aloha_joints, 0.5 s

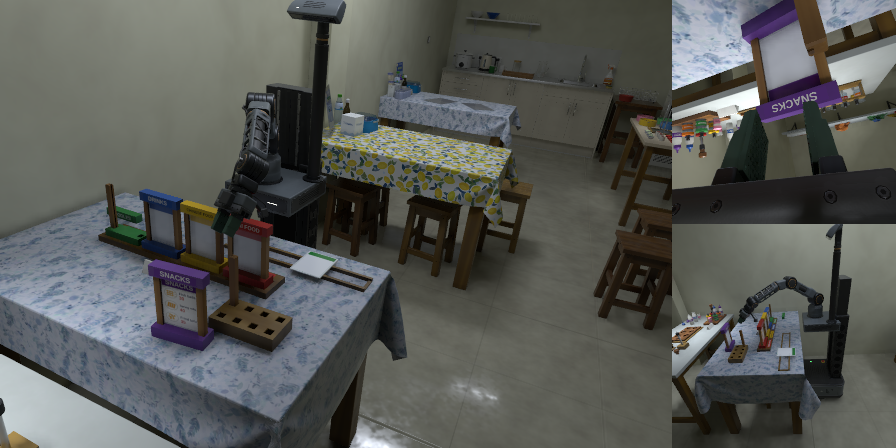R joints -30 49 63 -36 39 -116, 686 284 261, 64 -5 -77, 16 98 6, 34. Torso joints 553. Base. Camera 1617 1017 839, -83 -36 -42, -43 90 8
[-0.527, 0.863, 1.108, -0.628, 0.673, -2.030, 0.36, 0.553, 0.000, 0.000, 0.000]

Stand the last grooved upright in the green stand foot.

[-0.553, 0.973, 0.971, -0.673, 0.598, -2.182, 0.36, 0.553, 0.000, 0.000, 0.000]
